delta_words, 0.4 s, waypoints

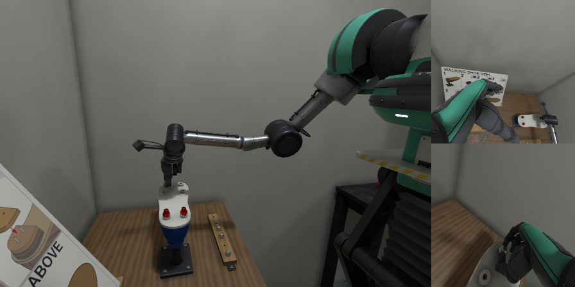R -164 324 684, -1 100 -1, -31 1 95, 5, tips 17 32 106, 18 60 108, 7 44 65, -10 40 58, -22 41 53. L -36 -152 228, -13 68 72, 85 -29 43, 96, tips 15 12 123, 21 -106 124, 4 -106 125, -13 -107 122, -28 -104 102. Base. Camera 494, 1 24 97, 100 -2 0

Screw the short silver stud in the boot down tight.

R near 1 cw 34 tipright 1 close 5t500503498i500497498m500500498r500501499l500501499 L left 1 away 1 tipaway 0 B500500500
